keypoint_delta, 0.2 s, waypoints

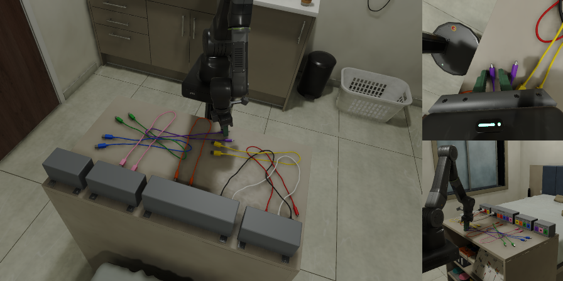R 120 874 861, 17 98 4, 25 0 -97, 26. Base. Camera 1739, 5 74 67, 100 -7 0

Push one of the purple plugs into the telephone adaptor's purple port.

R500500500507501475494501526 B500500500
